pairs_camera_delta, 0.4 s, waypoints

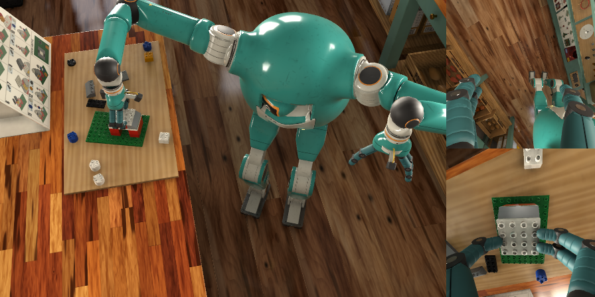R -323 -103 1611, 3 52 85, -10 85 -52, 49, tips 0 -36 130, 12 31 128, -12 31 128. L 419 50 1317, 1 57 82, -96 -23 17, 126, tips 0 75 145, 12 -74 147, -12 -74 147. Base. Camera 2158, -1 -56 -83

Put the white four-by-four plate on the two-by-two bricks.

R: position x=+0 y=-5 z=-3 rotation rx=+1.0 ry=+0.3 rz=-0.2 grip=+1 thumb thumb_x=+0 thumb_y=-1 thumb_z=+1 index index_x=+0 index_y=+1 index_z=+2 middle middle_x=+0 middle_y=+1 middle_z=+2 | L: position x=-1 y=+0 z=+0 rotation rx=+0.0 ry=+0.1 rz=+0.0 | base forward=+0 left=+0 turn_left=+0.0
